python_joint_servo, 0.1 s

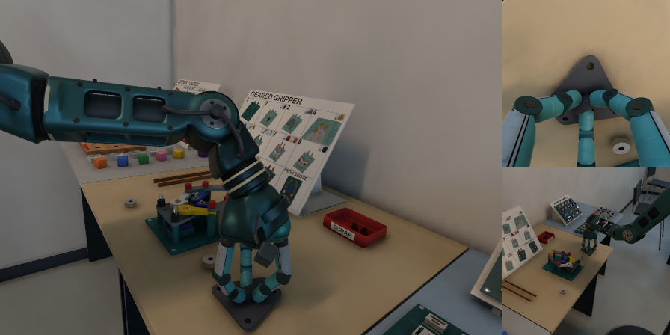R joints 15 23 63 -30 -57 -130, 533 -167 23, 0 0 -100, -57 82 0, 13, tips 0 -16 152, 12 7 152, -13 8 152. Torso joints 771. Base. Camera 333 -452 318, 53 79 -31, 84 -53 7
arm.servo_j([0.259, 0.409, 1.094, -0.515, -1.000, -2.268])
arm.gripper.move(0.013)
arm.move_thumb(0.000, -0.016, 0.152)
arm.move_index(0.012, 0.007, 0.152)
arm.move_middle(-0.013, 0.008, 0.152)
torso.move(0.771)
base.move(0.000, 0.000, 0.000)

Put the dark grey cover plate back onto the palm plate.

arm.servo_j([0.252, 0.393, 1.205, -0.492, -1.087, -2.314])
arm.gripper.move(0.000)
arm.move_thumb(0.000, -0.011, 0.149)
arm.move_index(0.006, 0.003, 0.148)
arm.move_middle(-0.006, 0.004, 0.148)
base.move(0.000, 0.000, 0.001)
